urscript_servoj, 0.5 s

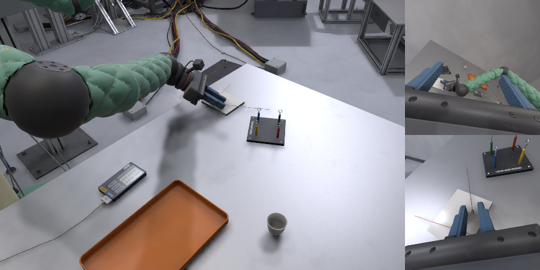R joints 81 41 -110 106 17 -76 -72, 860 -209 24, 78 -26 -57, -31 -95 0, 21. L joints 38 40 -13 123 -84 54 5, 708 161 450, 36 -93 -7, -84 -36 40, 110. Torso joints 726. Camera 671 -1013 615, 11 74 -66, 98 -19 -5
servoj([1.4191, 0.7170, -1.9188, 1.8563, 0.3017, -1.3203, -1.2638]) # right
rq_move(206) # right
servoj([0.6563, 0.7043, -0.2340, 2.1450, -1.4638, 0.9442, 0.0849]) # left
rq_move(0) # left
set_torso([0.726])

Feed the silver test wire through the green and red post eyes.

servoj([1.4224, 0.7178, -1.9169, 1.8584, 0.3069, -1.3216, -1.2680]) # right
rq_move(255) # right
